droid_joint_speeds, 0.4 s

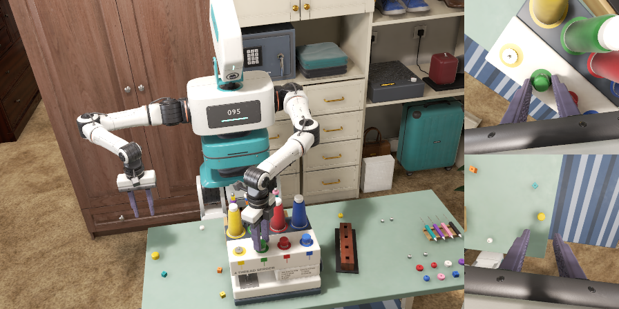R joints 108 85 -106 124 -88 90 -141, 342 -376 232, 0 0 -100, 0 -100 0, 45. L joints 91 1 -92 48 -88 90 96, 579 19 227, 0 0 -100, -75 66 0, 38. Torso joints 394. Base. Camera 1663 -105 1270, -84 5 -54, 11 99 -9

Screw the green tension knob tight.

[0.00, 0.00, 0.00, 0.00, 0.00, 0.00, 0.00, 0.65, 0.00, 0.00, 0.00, 0.00, 0.00, 0.00, 0.48, 0.84, 0.000, 0.000, 0.000, 0.000]
